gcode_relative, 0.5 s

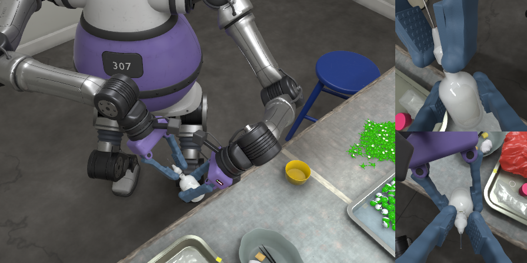R 515 206 175, 17 54 -82, 87 -48 -13, 14. L 525 233 118, 11 -68 -72, -98 3 -17, 31. Camera 994 308 863, -65 -7 -76, -11 99 0

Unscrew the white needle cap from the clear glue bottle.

T1 G91 G1 X-2.2 Y-8.3 Z13.1 A0.0 B0.0 C0.0 S0.0
T2 G91 G1 X-14.1 Y59.9 Z4.9 A3.5 B-3.4 C4.1 S22.0
